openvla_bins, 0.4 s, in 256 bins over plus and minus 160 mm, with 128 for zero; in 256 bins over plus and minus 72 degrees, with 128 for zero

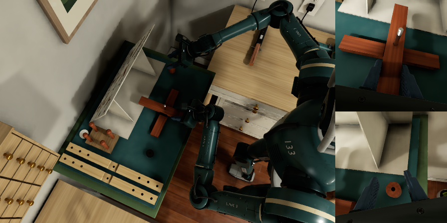R 12 -230 1200, -69 22 69, 7 -93 37, 49. L 37 9 1130, -64 1 77, 40 -85 35, 35. Base. Camera 1117, -2 -37 -93

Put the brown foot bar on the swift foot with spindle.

128 128 128 128 128 128 113 128 131 136 128 128 129 0 128 128 128
